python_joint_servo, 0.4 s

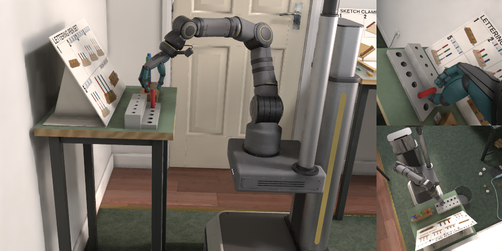R joints 87 28 118 101 -34 57 16, 460 97 89, 0 -1 -100, 94 33 0, 24, tips 12 21 104, 18 58 106, 3 57 106. Torso joints 266. Base. Camera 371 1404 472, -2 -93 -37, -100 1 4
arm.servo_j([1.510, 0.486, 2.054, 1.758, -0.600, 0.994, 0.280])
arm.gripper.move(0.024)
arm.move_thumb(0.012, 0.021, 0.104)
arm.move_index(0.018, 0.058, 0.106)
arm.move_middle(0.003, 0.057, 0.106)
torso.move(0.266)
base.move(0.000, 0.000, 0.000)

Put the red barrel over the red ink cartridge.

arm.servo_j([1.535, 0.478, 2.043, 1.812, -0.593, 0.934, 0.277])
arm.gripper.move(0.013)
arm.move_thumb(0.013, 0.026, 0.104)
arm.move_index(0.018, 0.052, 0.106)
arm.move_middle(0.003, 0.051, 0.105)
